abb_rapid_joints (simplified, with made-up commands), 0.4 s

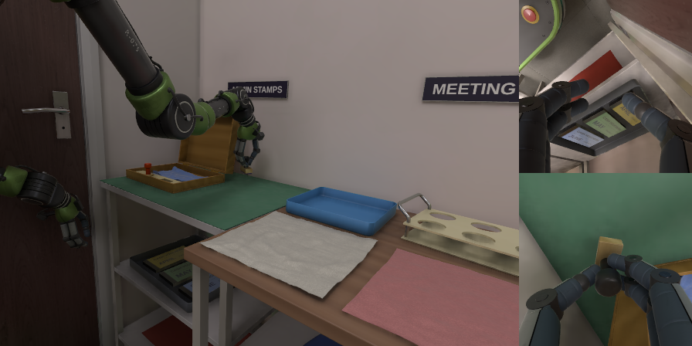R joints -17 36 69 -15 -64 -148, 737 -32 865, 8 11 -99, -98 19 -6, 5, tips 0 -12 145, 12 11 147, -12 9 146. L joints -14 -41 105 -63 -43 -72, 274 251 621, 32 -2 -95, 64 74 21, 36, tips 0 27 145, 12 -26 147, -12 -26 146. Torso joints 567. Camera -72 -728 1052, 77 60 -21, 62 -78 5
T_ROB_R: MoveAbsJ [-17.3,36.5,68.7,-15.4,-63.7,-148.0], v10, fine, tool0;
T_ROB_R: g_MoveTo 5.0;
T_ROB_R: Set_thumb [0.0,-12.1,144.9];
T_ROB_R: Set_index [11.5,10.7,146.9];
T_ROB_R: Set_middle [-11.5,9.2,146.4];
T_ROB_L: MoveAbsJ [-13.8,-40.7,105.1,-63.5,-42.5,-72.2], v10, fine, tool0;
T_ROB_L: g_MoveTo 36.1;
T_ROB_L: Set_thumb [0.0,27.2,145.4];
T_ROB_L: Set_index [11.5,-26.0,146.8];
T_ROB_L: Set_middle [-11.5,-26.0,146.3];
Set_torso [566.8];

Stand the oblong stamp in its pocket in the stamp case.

T_ROB_R: MoveAbsJ [-21.6,24.2,90.6,-9.8,-73.6,-158.2], v300, fine, tool0;
T_ROB_R: g_MoveTo 0.0;
T_ROB_R: Set_thumb [0.0,6.0,135.9];
T_ROB_R: Set_index [11.5,-5.8,139.4];
T_ROB_R: Set_middle [-11.5,-4.3,139.9];
T_ROB_L: MoveAbsJ [-13.8,-40.6,105.1,-63.5,-42.5,-72.3], v10, fine, tool0;
T_ROB_L: g_MoveTo 36.2;
T_ROB_L: Set_thumb [0.0,27.3,145.4];
T_ROB_L: Set_index [11.5,-26.1,146.8];
T_ROB_L: Set_middle [-11.5,-26.1,146.3];
